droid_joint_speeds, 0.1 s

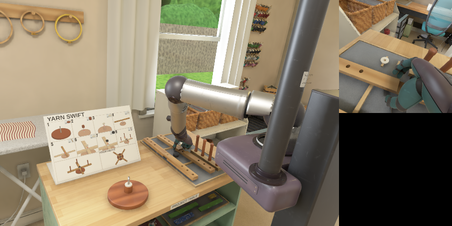R joints -40 89 -42 78 -10 10 134, 661 17 825, 41 11 -91, 26 -97 0, 52, tips 15 15 124, 23 83 125, 6 81 125, -10 40 64, -22 40 57. Torso joints 840. Camera -418 611 1479, 85 -40 -35, -40 -91 9

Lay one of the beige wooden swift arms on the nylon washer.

[0.00, -0.01, 0.00, 0.00, 0.01, 0.01, -0.01, 0.48, 0.000, 0.000, 0.000, 0.000, 0.000, 0.000, 0.000, 0.000, 0.000, 0.002, -0.002, 0.012, -0.001, -0.004, 0.010, 0.000]
